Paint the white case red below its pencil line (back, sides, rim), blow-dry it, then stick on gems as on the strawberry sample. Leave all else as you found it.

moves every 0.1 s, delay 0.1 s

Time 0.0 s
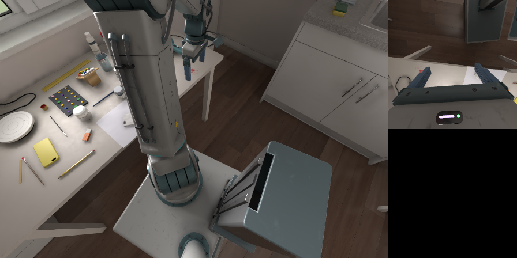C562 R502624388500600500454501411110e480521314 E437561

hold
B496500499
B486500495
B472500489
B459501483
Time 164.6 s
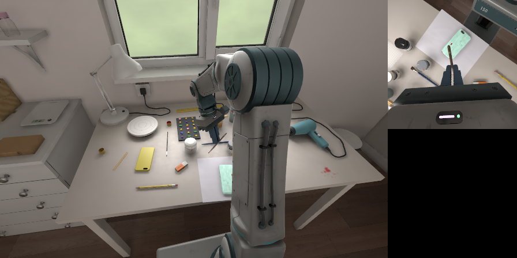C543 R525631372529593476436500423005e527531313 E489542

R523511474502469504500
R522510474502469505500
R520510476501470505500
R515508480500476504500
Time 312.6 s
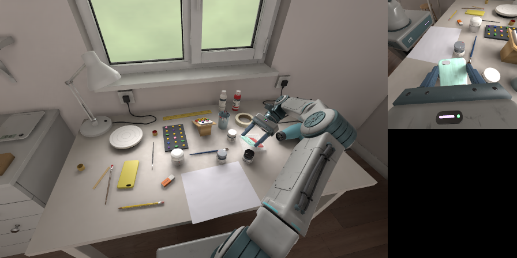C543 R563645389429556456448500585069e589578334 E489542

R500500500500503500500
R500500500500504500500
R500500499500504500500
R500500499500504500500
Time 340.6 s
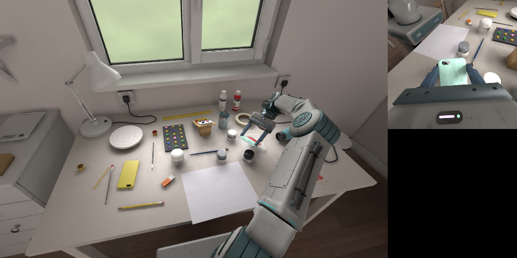C543 R563645390438556444433500574069e585584341 E489542

R500500501500498500500
R500500501500498500500
hold
R500500500500498500500
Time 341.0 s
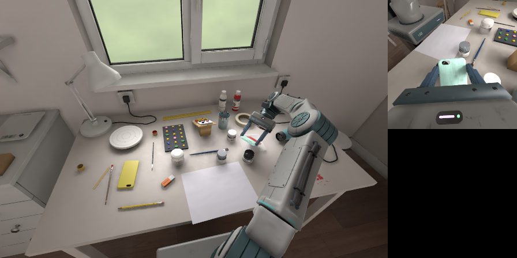C543 R564645390440556443431500572069e584584342 E489542

hold
hold
R500500500500499500500
hold
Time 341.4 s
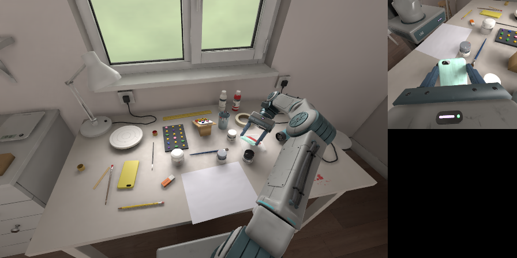C543 R564645390441556442430500571069e584585343 E489542

hold
hold
hold
hold
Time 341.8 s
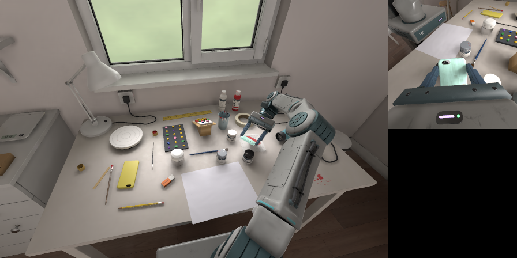C543 R564645390441556441429500570069e584585343 E489542

hold
hold
hold
hold
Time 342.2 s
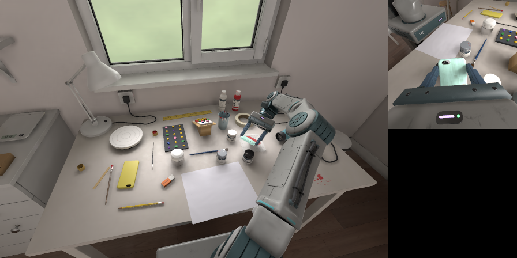C543 R564645390441556441429500571069e584585343 E489542

hold
hold
hold
R500500500500501500500
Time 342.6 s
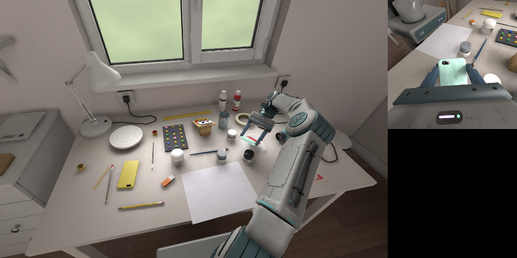C543 R564645390441556441429500571069e584585343 E489542

hold
R500499499500502500500
hold
R500500499500502500500
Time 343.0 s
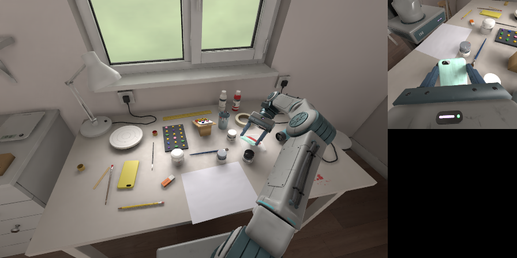C543 R564645390440556442430500572069e584585342 E489542

hold
R500500500500502500500
hold
R500500499500502500500
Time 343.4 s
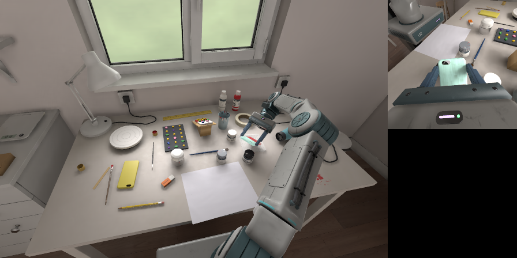C543 R564645390439556443432500573069e585584341 E489542

R499500499500502500500
R500499499500503500500
R500499500501503500500
R500500499501503500500
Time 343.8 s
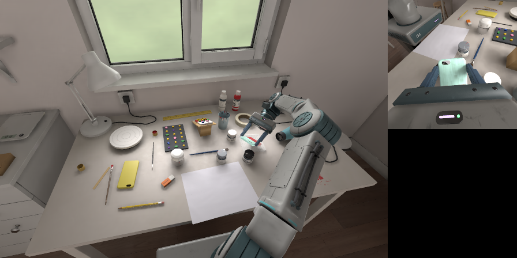C543 R563645390437556445434500575069e585583340 E489542

R499500499500503500500e505500497
hold
R500500500500503500500
R500500499500503500500
